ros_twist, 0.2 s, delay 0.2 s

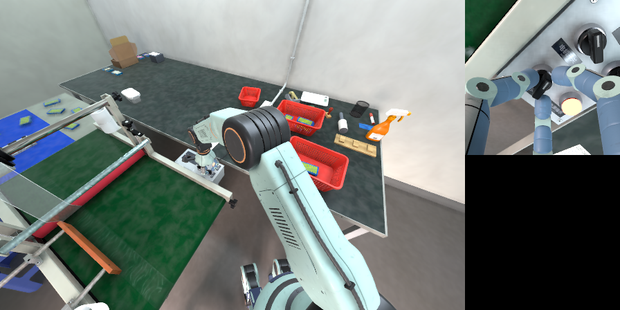R 514 266 75, 0 0 -100, 94 -35 0, 20, tips 0 -13 147, 16 10 147, -20 12 147. Base. Head -7 50. Camera 51 200 734, 64 -8 -77, -13 -99 0

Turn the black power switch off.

twist: {linear: {x: 0.000, y: 0.000, z: 0.000}, angular: {x: 0.00, y: 0.00, z: 0.00}}
gripper: {position: 0.013}
thumb: {thumb_x: 0.000, thumb_y: 0.018, thumb_z: -0.006}
index: {index_x: -0.012, index_y: -0.011, index_z: -0.005}
middle: {middle_x: 0.016, middle_y: -0.009, middle_z: -0.006}
cmd_vel: {linear: {x: 0.000, y: 0.000}, angular: {z: 0.00}}
head: {pan: 0.00, tilt: 0.00}
